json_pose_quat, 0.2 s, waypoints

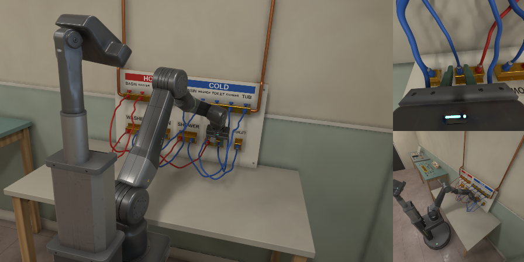R 717 -199 960, 55 1 -84, -1 100 0, 26. Base. Camera -701 -380 1531, 92 19 -34, 23 -97 6
{"arm": {"position": [0.717, -0.199, 0.960], "rotation": [0.287, -0.003, 0.958, 0.003], "gripper": 0.026}, "base": [0.000, 0.000, 0.000]}

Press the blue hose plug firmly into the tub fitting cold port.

{"arm": {"position": [0.722, -0.198, 0.953], "rotation": [0.285, -0.002, 0.959, 0.003]}}
